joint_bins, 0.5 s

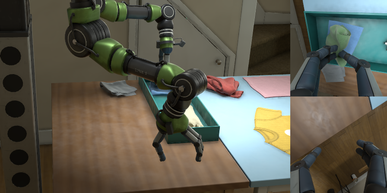R joints 43 1 84 -3 -112 -21, 363 -451 121, 27 1 -96, 88 -42 24, 90, tips 0 -54 146, 12 53 147, -12 52 147. L joints 15 6 78 30 -92 71, 486 296 117, 3 16 -99, -3 -99 -16, 0, tips 0 7 144, 12 -9 146, -12 -10 146. Torso joints 811. Base. Camera 34 -1543 788, 18 90 -39, 98 -18 4

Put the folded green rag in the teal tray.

128 128 128 128 128 128 183 128 128 128 128 128 128 128 128 128 112 128 119 120 144 139 0 128 128 128 128 128 128 128 128 128 128 128 128 128
